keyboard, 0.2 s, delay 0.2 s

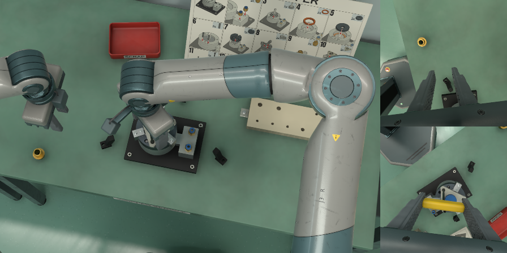R -79 1117 371, 0 100 0, -60 0 80, 79. L -294 1169 415, 0 100 0, 20 0 98, 36. Base. Camera 1328, 1 95 32, 100 -1 0

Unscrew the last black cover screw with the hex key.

R> q24 x10
